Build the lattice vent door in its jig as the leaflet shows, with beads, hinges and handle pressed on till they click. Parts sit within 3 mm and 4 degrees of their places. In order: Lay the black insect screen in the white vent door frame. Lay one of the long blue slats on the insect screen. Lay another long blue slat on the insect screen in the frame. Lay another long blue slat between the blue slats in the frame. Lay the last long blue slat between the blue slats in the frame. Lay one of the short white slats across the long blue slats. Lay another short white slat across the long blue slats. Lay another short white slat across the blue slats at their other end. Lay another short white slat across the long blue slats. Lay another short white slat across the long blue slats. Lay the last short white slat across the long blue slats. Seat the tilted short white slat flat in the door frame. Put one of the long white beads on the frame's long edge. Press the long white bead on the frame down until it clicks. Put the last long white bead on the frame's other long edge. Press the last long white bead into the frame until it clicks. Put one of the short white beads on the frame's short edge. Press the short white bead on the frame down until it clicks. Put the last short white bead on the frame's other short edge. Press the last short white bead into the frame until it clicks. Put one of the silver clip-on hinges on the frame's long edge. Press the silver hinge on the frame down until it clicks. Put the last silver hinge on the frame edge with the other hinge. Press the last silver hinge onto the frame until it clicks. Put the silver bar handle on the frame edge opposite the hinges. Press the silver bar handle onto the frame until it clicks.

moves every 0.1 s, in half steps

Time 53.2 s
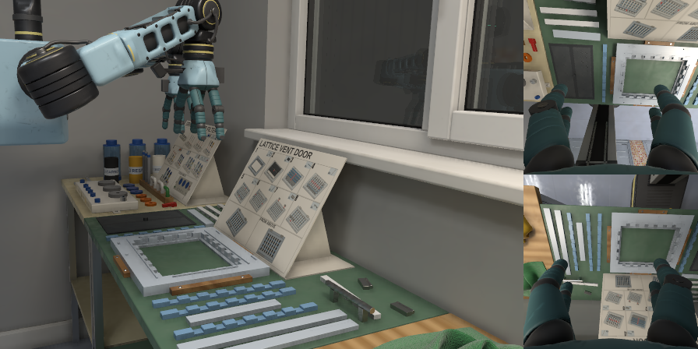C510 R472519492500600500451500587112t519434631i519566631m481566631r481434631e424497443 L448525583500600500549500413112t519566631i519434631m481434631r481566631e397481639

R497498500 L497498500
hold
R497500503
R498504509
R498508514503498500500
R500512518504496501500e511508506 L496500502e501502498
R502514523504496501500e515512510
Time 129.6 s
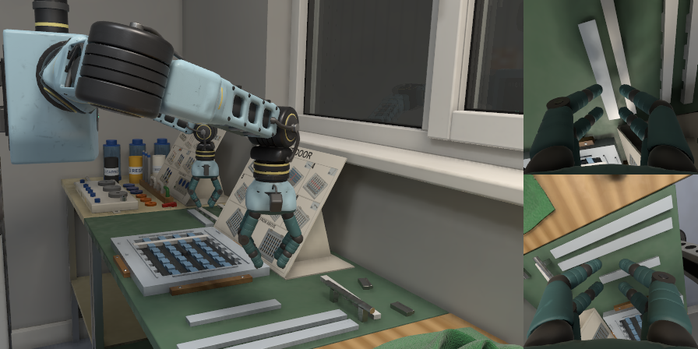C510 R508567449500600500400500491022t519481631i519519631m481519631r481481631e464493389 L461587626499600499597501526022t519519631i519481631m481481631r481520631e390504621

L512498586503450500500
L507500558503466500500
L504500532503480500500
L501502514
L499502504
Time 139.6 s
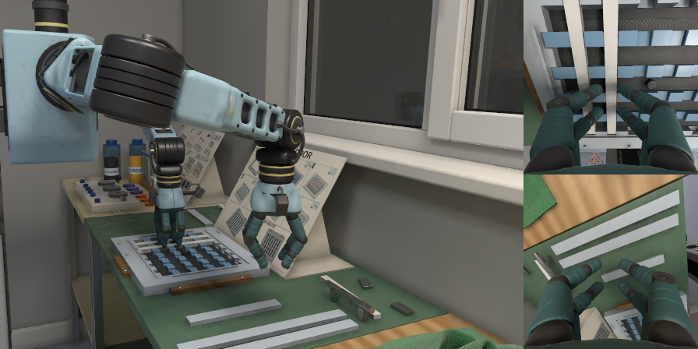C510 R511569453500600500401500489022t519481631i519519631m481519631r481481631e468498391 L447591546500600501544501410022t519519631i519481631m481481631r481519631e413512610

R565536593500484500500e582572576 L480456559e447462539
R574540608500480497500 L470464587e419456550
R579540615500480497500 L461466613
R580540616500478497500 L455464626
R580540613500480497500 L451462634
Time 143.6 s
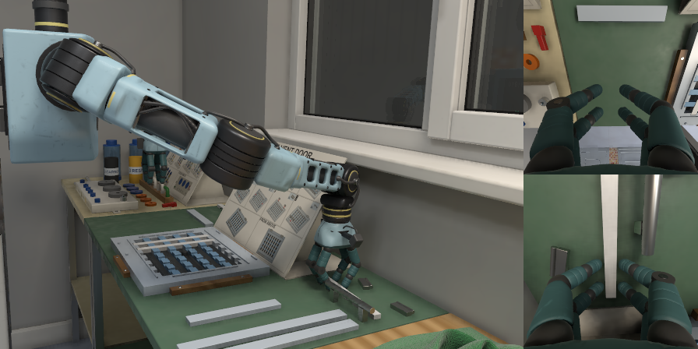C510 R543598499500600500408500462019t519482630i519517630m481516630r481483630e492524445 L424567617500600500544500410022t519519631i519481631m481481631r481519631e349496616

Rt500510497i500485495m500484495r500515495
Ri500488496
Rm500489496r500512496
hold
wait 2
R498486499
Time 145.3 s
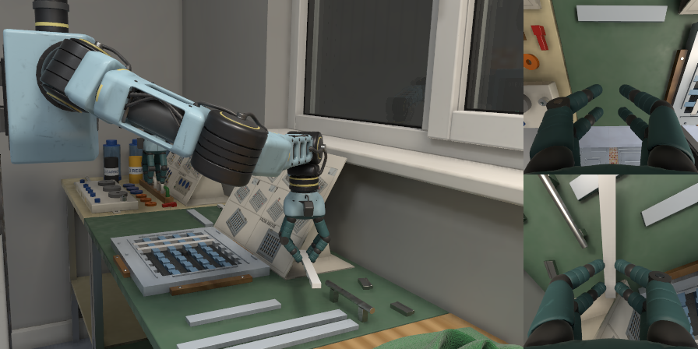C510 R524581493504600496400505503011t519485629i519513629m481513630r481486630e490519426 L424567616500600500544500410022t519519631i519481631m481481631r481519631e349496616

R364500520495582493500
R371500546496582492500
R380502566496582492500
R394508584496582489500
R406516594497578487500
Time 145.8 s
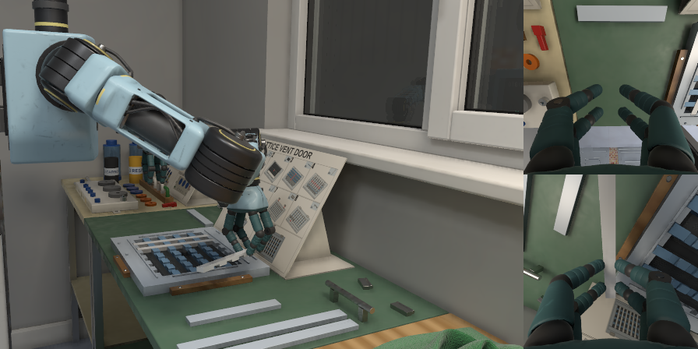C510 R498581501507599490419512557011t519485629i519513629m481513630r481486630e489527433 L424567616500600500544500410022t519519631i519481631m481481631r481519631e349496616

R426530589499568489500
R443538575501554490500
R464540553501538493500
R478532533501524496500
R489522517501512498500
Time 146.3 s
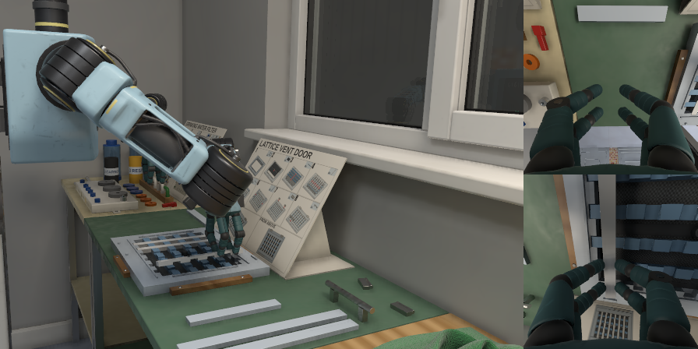C510 R485589518509598484453518586011t519485629i519513629m481513630r481486630e485536451 L423568617500600500544500410022t519519631i519481631m481481631r481519631e349496616

R496512505
hold
R500502497
hold
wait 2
Ri500491496m500489495r500513494
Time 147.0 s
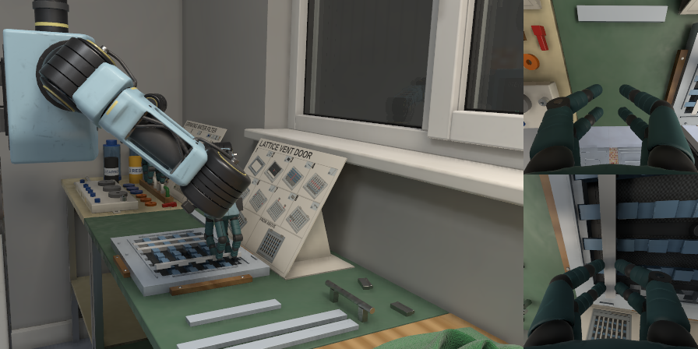C510 R484591520509598484456518588011t519485629i519513629m481513630r481486630e484537452 L423567617500600500544500410022t519519631i519481631m481481631r481519631e349496616

hold
hold
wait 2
R501498496
hold
hold
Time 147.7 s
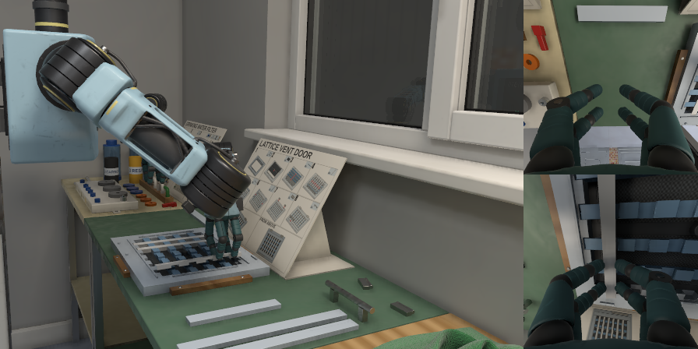C510 R484591520509598485456518588011t519485629i519513629m481513630r481486629e484537452 L423567617500600500544500410022t519519631i519481631m481481631r481519631e349496616

hold
R498500499501502498500
R500504497
R500508497
R498508496500502500500
R497506497
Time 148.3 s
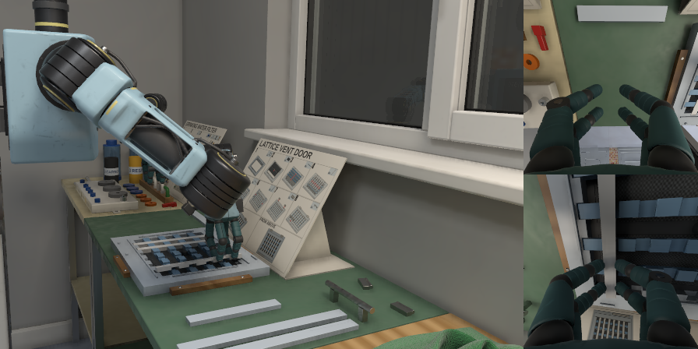C510 R484592520510598485457518588011t519485629i519513629m481513630r481486629e484537452 L423567617500600500544500410022t519519631i519481631m481481631r481519631e349496616

R497504497499500502500
R497504497
R498504499499500502500
R499504502500500503500
R500504500506500505500
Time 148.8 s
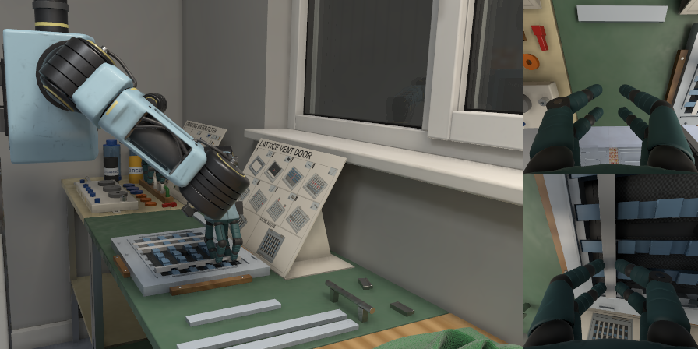C510 R484593520508598484457518588011t519485629i519513629m481513630r481486629e483538452 L423567617500600500544500410022t519519631i519481631m481481631r481519631e349496616

R501506496515500507500
R502508491522500511500e501498454
R502508491527500512500e501498449
R502506494519500508500
hold
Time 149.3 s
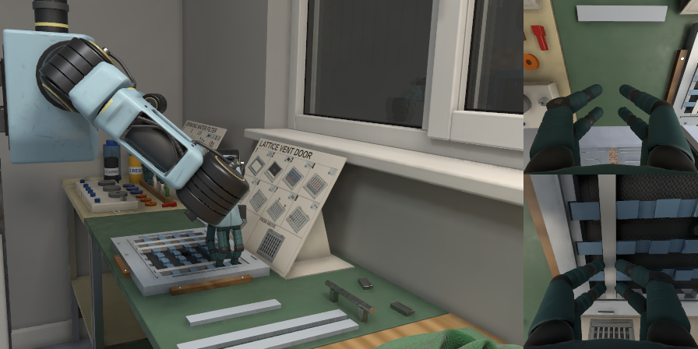C510 R484595519501600498456502590011t519485629i519513629m481513629r481486629e483538444 L424567616500600500544500410022t519519631i519481631m481481631r481519631e349496616

R500500497
hold
hold
Rt500504499i500493497m500491496r500509497
Rt500501500i500498499m500497499r500503499
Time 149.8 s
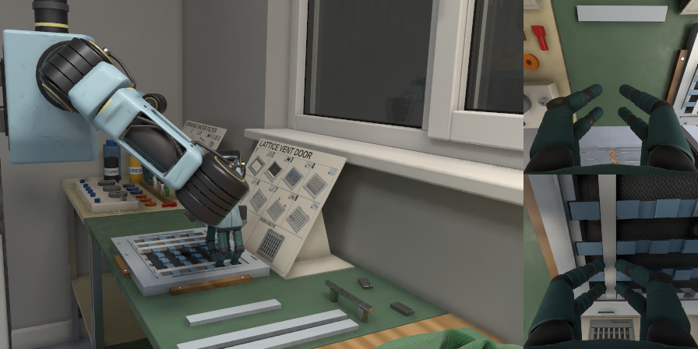C510 R484595519501600499456501590012t519485630i519513629m481514630r481486629e483538443 L423567617500600500544500410022t519519631i519481631m481481631r481519631e349496616

Rt500499500i500501500m500501500r500499500
hold
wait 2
R500486497 L507502504501492498500t500496500i500504500m500504500r500495500
R501472496 L519506508502482494500
R504456485 L542512519505462488500t500496500i500504500m500504500r500495500
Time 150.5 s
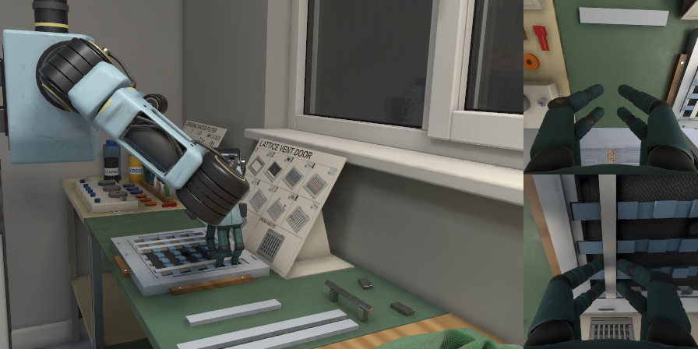C510 R484593519501600499456501590015t519484630i519515629m481515630r481485629e484537443 L425568617501600500548499412017t519516631i519483631m481484631r481516631e350496617

R509450471 L559518529506446484500t500496500i500504500m500504500r500495500
R519454440t500501500i500499500m500499500 L577522536505432478500t500496500i500504500m500504500r500495500
R526462412 L589526540502422473500t500496500i500504500m500504500r500495500
R536466384m500496499 L594528544500418469500t500496500i500504500m500504500r500495500e560500519
R542464368500500503500t500499500i500498499m500495498 L596528544498416467500t500496500i500504500m500504500r500495500
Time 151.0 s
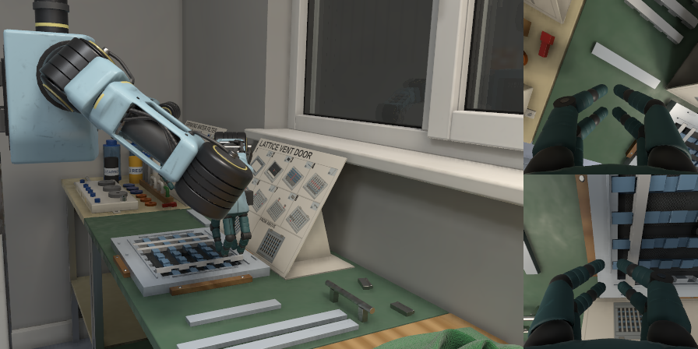C510 R489583505501600500456501590014t519485630i519515630m481516630r481485629e485531429 L442574626515599506585490448006t519511631i519489631m481489631r481509631e361497621

R543464364t500498501i500502501m500501500r500498501 L595526545495418465500t500496500i500504500m500504500r500495500
R543462364t500497501i500503501m500503501r500497501 L594530547491418464500t500496500i500504500m500504500
R541462363i500504501m500503501 L593530548488420464500t500496500i500504500m500504500
R543462364t500498501i500503501r500497501 L589528546487424463500t500499499i500502499m500502499r500497498
R543462364m500502501 L577522538487434466500t500495498i500508497m500508497r500490496
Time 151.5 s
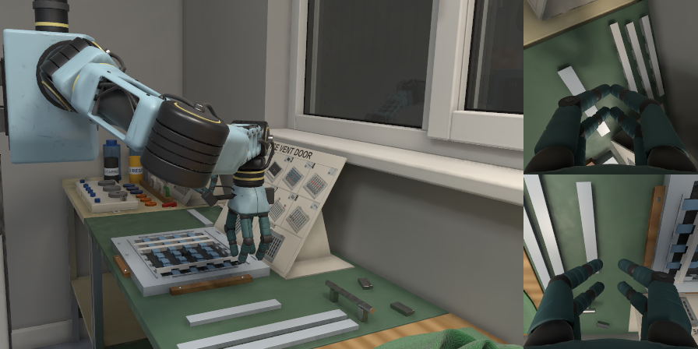C510 R498576478500600500456500590019t519482630i519517630m481518631r481483630e477513402 L462580637532594514595468502000t519506631i519492631m481492631r481506632e376500622

R541464370 L564518530487446471500t500497498i500506497m500506497r500493497
R535468386 L545512521491462480500t500497499i500505498m500506498
R527472408 L528508513494476485500t500497499
R520480436 L516506508
R512486458 L506506505t500497499m500505498
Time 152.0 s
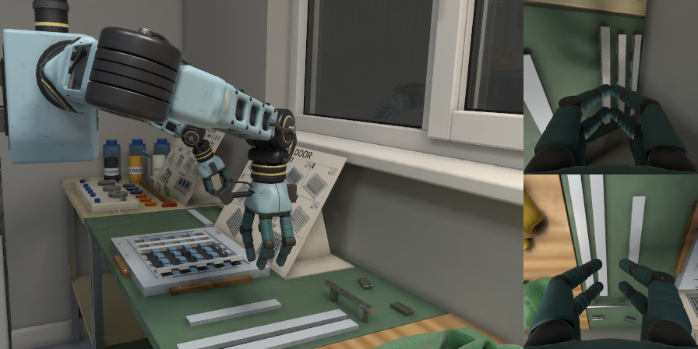C510 R507568451500600500456500590021t519481631i519519631m481519631r481481631e465494389 L475584643542589519581454536000t519506631i519493631m481492631r481505631e382503622

Lr500495498
L500500500
R500500497 Li500504498
Lt500498499
Lm500504498
L498500499500498500500
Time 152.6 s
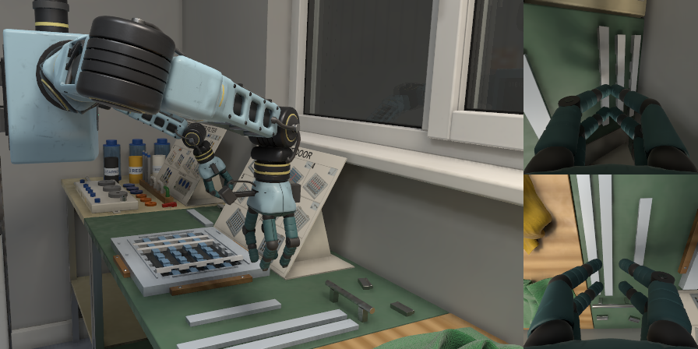C510 R508567449500600500456500590021t519481631i519519631m481519631r481481631e464492389 L475585643543588519581453536000t519506631i519493631m481492631r481505631e383503622

hold
hold
Lr500496498
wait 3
Lm500504498
R497498500
hold
Lt500498499i500503498
hold
Lr500496498
hold
L500500500m500503498
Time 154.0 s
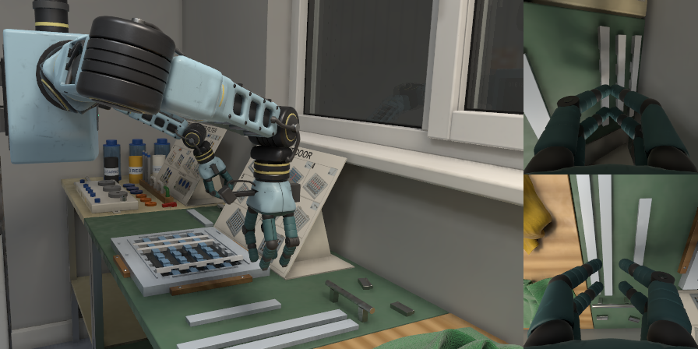C510 R508567449500600500456500590021t519481631i519519631m481519631r481481631e464492389 L475585643542588520580453537000t519506630i519493630m481492631r481505631e383504622

L509510505
L516522508
L522534511
L522540508r500497498
L518534507
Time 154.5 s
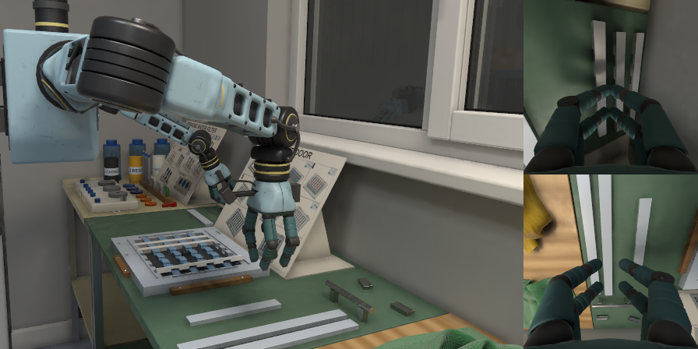C510 R508567449500600500456500590021t519481631i519519631m481519631r481481631e464492389 L479590645542589519580453537000t519506630i519493630m481492630r481505631e389506620

L512528505
L506520502
L500518500e514504496
hold
Li500503499
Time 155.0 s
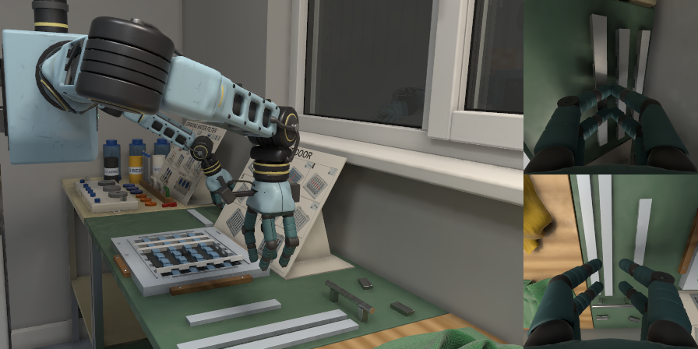C510 R507567449500600500456500590021t519481631i519519631m481519631r481481631e464492389 L481595645543588520580453537000t519506631i519494630m481493629r481506631e392508619

R499500502 L500506500500502500500t500498499
hold
Lt500498499
Lt500498499m500501500r500496498
hold
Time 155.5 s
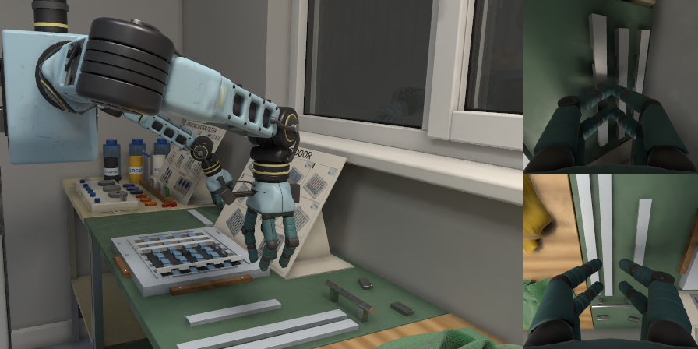C510 R507567449500600500456500590021t519481631i519519631m481519631r481481631e464493389 L481595646543588520580453536000t519507631i519494629m481494629r481506631e393508619

L494506498t500498499i500501500
L488506495
L479506491t500498499
L475504487t500498499m500499500r500496498
L473504488t500498499m500499500
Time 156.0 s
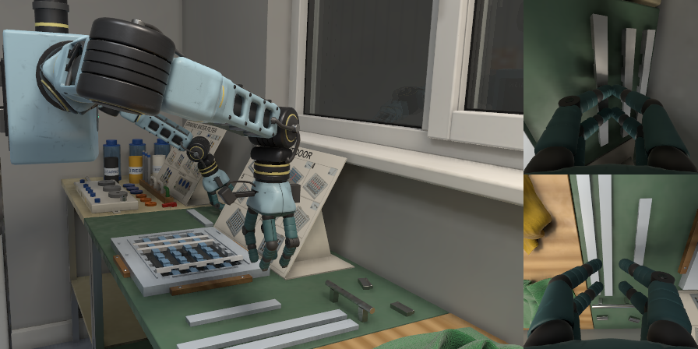C510 R508567449500600500456500590021t519481631i519519631m481519631r481481631e464492389 L478595644543588520580453536000t519508631i519495629m481495629r481507631e390508620

L481504492
Lt500498499
L494504498
Lt500500501i500497502m500495503r500502501
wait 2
Lm500496502
Lt500498500m500497502r500499500
L496502499t500500499i500494501m500493501r500502499
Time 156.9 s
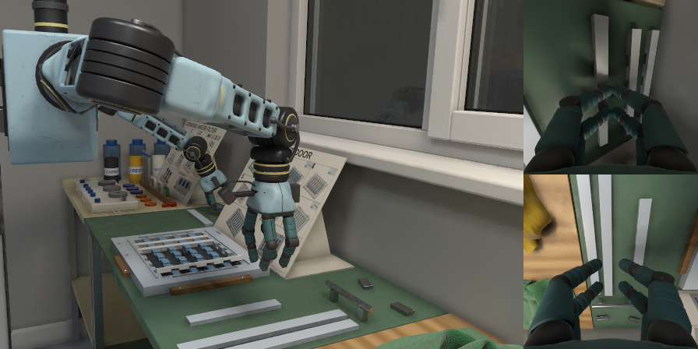C510 R507567449500600500456500590021t519481631i519519631m481519631r481481631e464492389 L476595643543588520580453536000t519509632i519495630m481494629r481509632e388507620

L490490497t500498498i500499499m500497500r500497497
L482474493499498502500i500500499m500498500r500496497
L478456492496500507500t500496498i500505498m500504499r500493497
L478446495493500518500t500495498i500507497m500507498r500492497
L489460507486500535500t500500499i500501499m500501499r500499499
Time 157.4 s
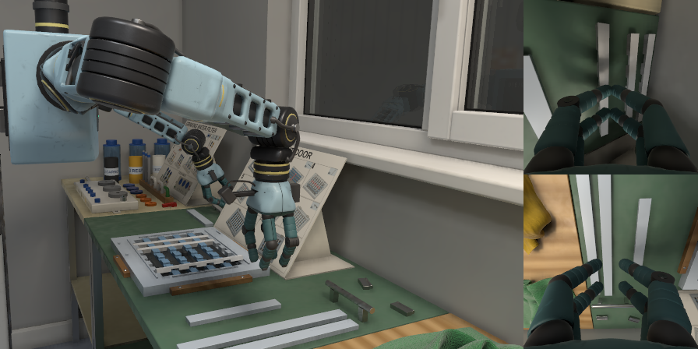C510 R507567449500600500456500590021t519481631i519519631m481519631r481481631e464492389 L473590642540590519582455537000t519507630i519494629m481493629r481506629e384504621

L503480515479500550500t500509500i500490501m500492501r500509501
L513494516475502552500t500514501i500485502m500487502r500515502
L514494512477502546500i500486502m500488502
L508494506483502536500t500506501r500508501
L504496501491502524500i500497500m500497500
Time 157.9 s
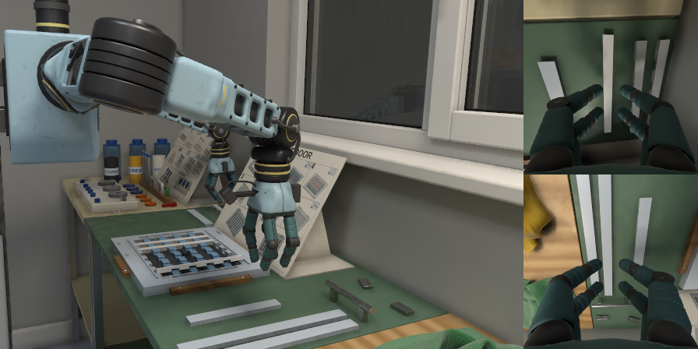C510 R508567449500600500456500590021t519481631i519519631m481519631r481481631e464492389 L474587645508600503591492541022t519520631i519482631m481482631r481518631e404506616

L500500500495500512500i500499500m500499500
L498504499
Lt500499500
Li500501500
Lt500499500m500501500r500499500
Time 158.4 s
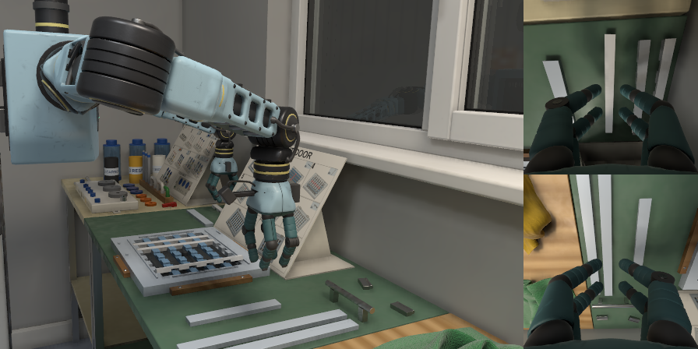C510 R508567449500600500456500590021t519481631i519519631m481519631r481481631e464492389 L474587645500600500591500541024t519520631i519480631m481480631r481520631e409507613

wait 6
L497498500
hold
hold
L497500497
L503504484
L507508470
L510518459500502500500
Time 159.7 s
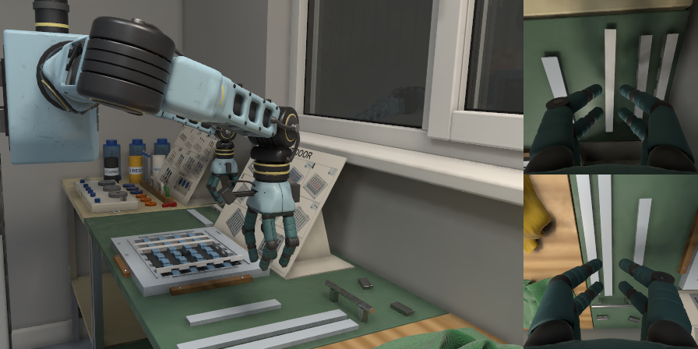C510 R507567449500600500456500590021t519481631i519519631m481519631r481481631e464492389 L475588643500600500591500541023t519519631i519481631m481481631r481519631e408507614

L511526462
L506536474
L503540487500500500500
L498536496
L498526499
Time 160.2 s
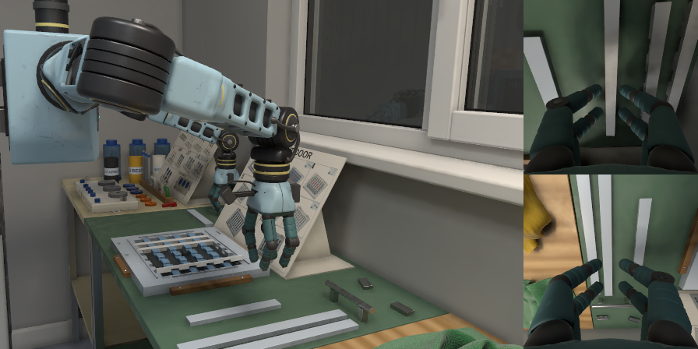C510 R508567449500600500456500590021t519481631i519519631m481519631r481481631e464492389 L476596638500600500592500540023t519519631i519481631m481481631r481519631e411511611

L497514500
hold
hold
hold
Lt500495500i500504500m500504500r500496500
hold
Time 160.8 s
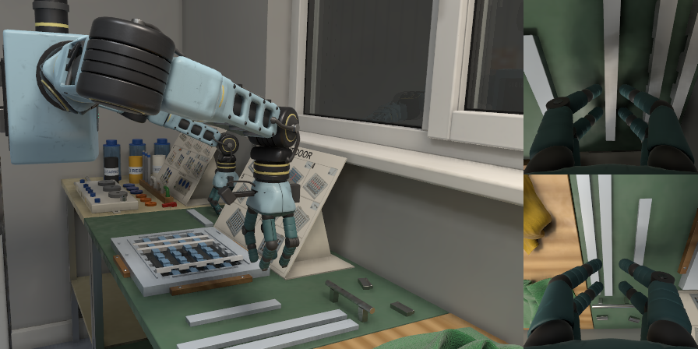C510 R508567449500600500456500590021t519481631i519519631m481519631r481481631e464492389 L476597638500600500592500540021t519518631i519481631m481482631r481518631e412512611

Lt500495500i500504500m500504500r500496500
Lt500495500i500504500m500504500r500496500
Lt500497500i500505500m500504500r500496500
Lt500499500i500501500m500501500r500500501
Lt500496498i500507497m500506497r500494497
Lt500492497i500513495m500512495r500488495
Lt500489495i500517493m500516493r500484493
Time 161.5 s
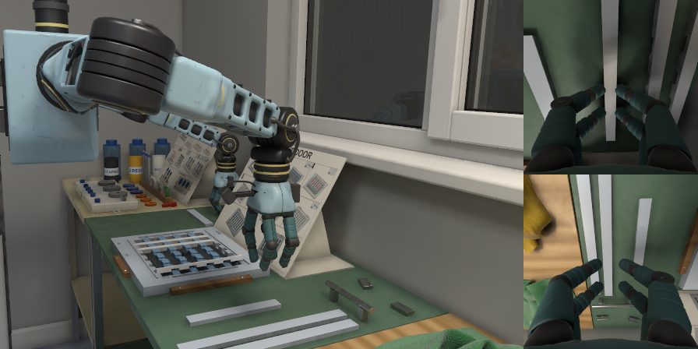C510 R508567449500600500456500590021t519481631i519519631m481519631r481481631e464492389 L476597638500600500592500540012t519513631i519486631m481486631r481514631e412512611

Li500516493
hold
hold
L498488499
L495472496
L486454488498506499500
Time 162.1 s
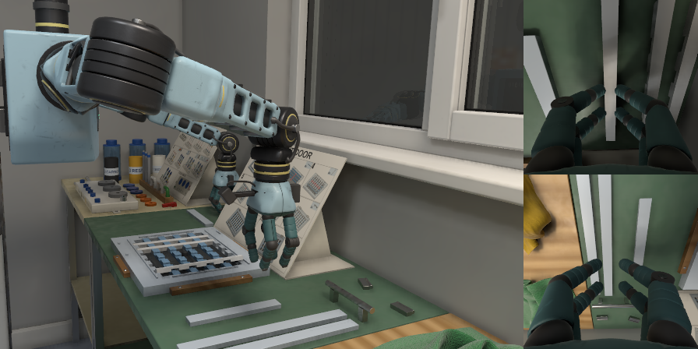C510 R508567449500600500456500590021t519481631i519519631m481519631r481481631e464492389 L476597638500600500592500540011t519513630i519486631m481486630r481513630e411510611

L474446475498516499500
L451454449497534497500e433460540
L433470421494550498500e417462537
L416486394493564496500
L412494375491574495500
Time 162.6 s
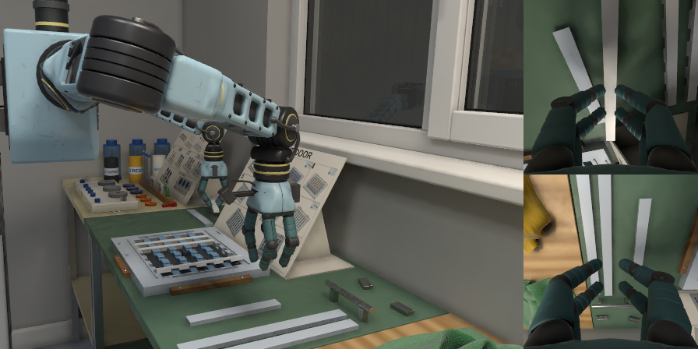C510 R507567449500600500456500590021t519481631i519519631m481519631r481481631e464492389 L468587627502600499598498518011t519513630i519486631m481486630r481513630e394502620

L416498363492578494500
L424498354492578494500
L436500348494578492500
L447500344492580491500
L461498343493580489500e517502498
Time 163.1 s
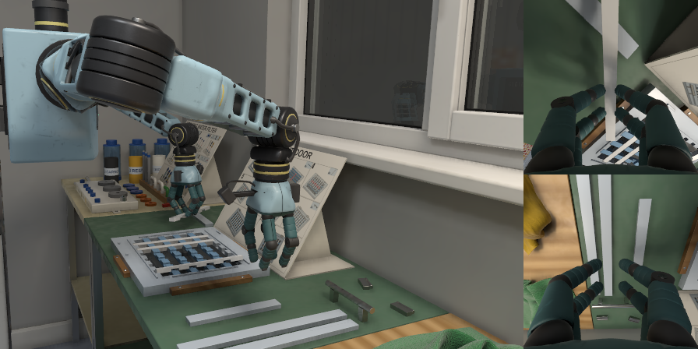C510 R507567449500600500456500590021t519481631i519519631m481519631r481481631e464492389 L451587592506600493588491454011t519513630i519486631m481486630r481513630e382502622

L472498339493580489500
L486498338495578488500
L501500337497574487500
L515498338498554490500
L525498339498530493500e630526444
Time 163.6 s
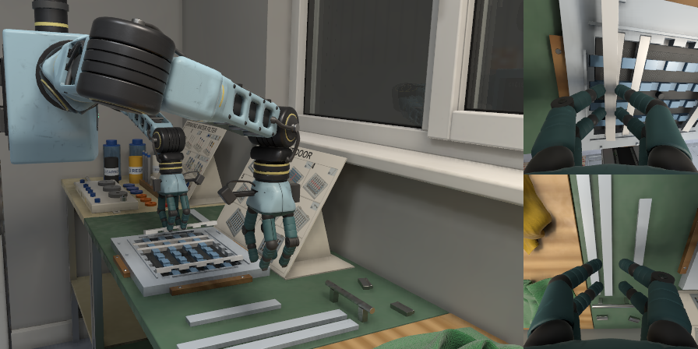C510 R508567449500600500456500590021t519481631i519519631m481519631r481481631e464492389 L449587556509599487549484414011t519513630i519486631m481486630r481513630e399505618

L535498342497512497500
L543500351
L543502370
L537506396
L527514426
